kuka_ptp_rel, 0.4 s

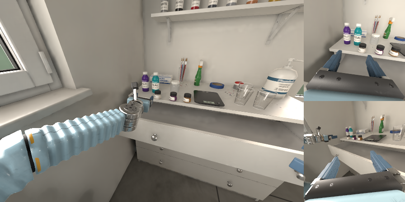R joints -11 -38 -30 122 50 60 87, 340 -291 935, 69 72 -7, 72 -69 3, 94. L joints 15 -18 32 124 70 -27 97, 514 224 945, 98 16 -14, 14 -98 -13, 75. Torso joints 248. Camera 57 28 1181, 84 28 -46, 32 -95 0

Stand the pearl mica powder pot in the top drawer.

L: PTP_REL {A1 -1.95, A2 19.98, A3 8.14, A4 -24.96, A5 26.14, A6 -20.34, A7 -28.37}
